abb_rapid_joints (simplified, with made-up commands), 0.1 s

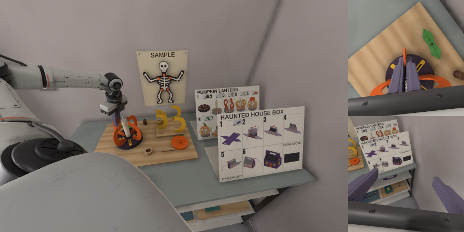R joints 78 104 -15 112 -48 89 7, 311 -353 512, 69 46 -57, 48 -87 -12, 128. L joints 41 113 -60 101 -91 76 112, 234 659 116, -13 24 -96, 89 45 -1, 4. Torso joints 401. Base. Head 47 36. Camera 129 65 536, 55 60 -58, 74 -68 0
T_ROB_R: MoveAbsJ [78.4,104.2,-15.3,112.0,-47.6,88.7,7.0], v10, fine, tool0;
T_ROB_R: g_MoveTo 128.0;
T_ROB_L: MoveAbsJ [40.8,112.9,-60.3,101.4,-90.7,76.1,112.2], v10, fine, tool0;
T_ROB_L: g_MoveTo 3.7;
Set_torso [401.0];
Set_base [0.0,0.0,0.0];
Set_head [47.4,35.8];

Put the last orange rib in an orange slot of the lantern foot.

T_ROB_R: MoveAbsJ [78.4,104.1,-15.1,112.0,-47.6,88.8,7.1], v10, fine, tool0;
T_ROB_L: MoveAbsJ [40.6,112.8,-60.7,101.3,-91.0,75.5,112.3], v40, fine, tool0;
T_ROB_L: g_MoveTo 0.0;
Set_base [-0.2,-0.1,0.0];
